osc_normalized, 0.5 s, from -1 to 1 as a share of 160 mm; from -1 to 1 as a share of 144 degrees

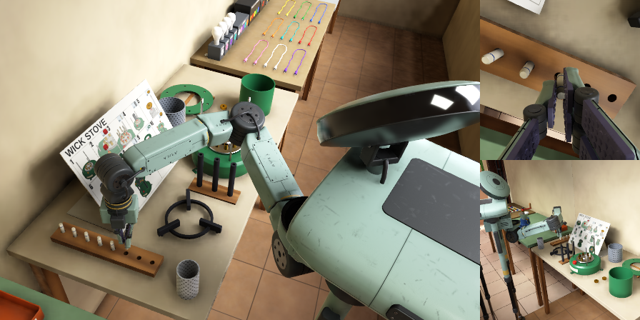R 642 174 83, 0 0 -100, -75 -67 -1, 6. Base. Camera 93 538 959, 39 -63 -67, -80 -60 10

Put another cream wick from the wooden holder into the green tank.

[0.089, -0.603, 0.305, 0.000, 0.000, 0.000, 1.00, 0.000, 0.000, 0.000]
